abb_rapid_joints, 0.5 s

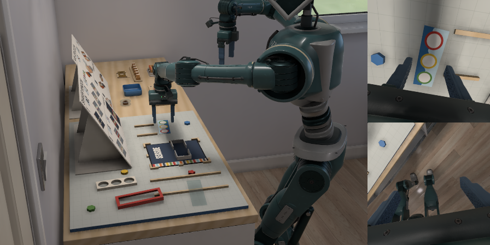R joints 107 52 -88 120 -73 98 -111, 371 -190 258, 0 0 -100, 0 -100 0, 110. L joints 86 6 -105 57 -85 75 -9, 559 32 46, 0 1 -100, 87 50 1, 60. Torso joints 433. Base. Camera -264 1711 871, 37 -84 -41, -92 -39 -2
T_ROB_R: MoveAbsJ [106.6,51.8,-87.6,119.8,-73.3,98.1,-110.6], vmax, fine, tool0;
T_ROB_R: g_MoveTo 110.0;
T_ROB_L: MoveAbsJ [86.2,5.9,-105.5,57.0,-85.0,75.0,-9.3], vmax, fine, tool0;
T_ROB_L: g_MoveTo 59.7;
Set_torso [432.7];
Set_base [0.0,0.0,0.0];

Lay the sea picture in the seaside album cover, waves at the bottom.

T_ROB_L: MoveAbsJ [84.7,5.1,-105.8,55.3,-85.5,74.0,-9.9], vmax, fine, tool0;
Set_base [-0.1,0.1,0.0];
